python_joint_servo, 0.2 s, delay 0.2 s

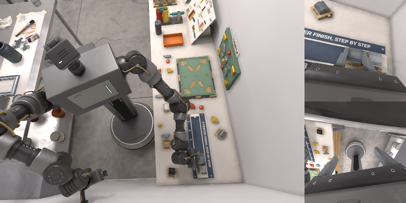R joints 145 2 -147 103 -28 44 -172, 512 -119 411, 0 0 -100, 0 -100 0, 110. L joints 37 27 -50 72 6 -92 -84, 624 412 38, 25 66 -71, 93 -36 0, 41. Torso joints 879. Base. Camera 606 219 1247, -37 4 -93, 39 91 -11
right.servo_j([2.533, 0.031, -2.560, 1.793, -0.487, 0.771, -3.010])
right.gripper.move(0.110)
left.servo_j([0.646, 0.466, -0.869, 1.257, 0.099, -1.612, -1.464])
left.gripper.move(0.041)
torso.move(0.879)
base.move(0.000, 0.000, 0.000)

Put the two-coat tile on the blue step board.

right.servo_j([2.532, 0.030, -2.560, 1.791, -0.487, 0.772, -3.010])
left.servo_j([0.644, 0.460, -0.865, 1.240, 0.097, -1.599, -1.463])
left.gripper.move(0.056)
